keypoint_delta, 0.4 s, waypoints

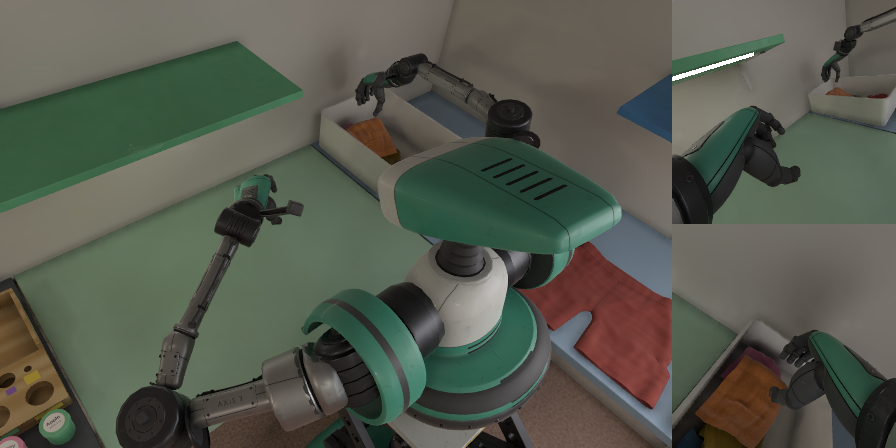R 172 836 1285, -5 100 4, -65 -7 75, 48, tips 15 16 124, 21 78 125, 4 79 125, -12 79 121, -28 81 109. L -63 768 779, 30 84 45, 21 40 -89, 38, tips 15 -10 124, 15 -83 125, 6 -43 75, -10 -40 66, -21 -39 60. Base. Camera 1015, 6 72 69, 100 -9 0

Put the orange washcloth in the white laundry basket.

R515496478488505516484490522t500498500i500499500m500500500r500500500l500500500 L500500500498499503500502495t500500500i500500500m500500500r500500498l500500499 B500500500
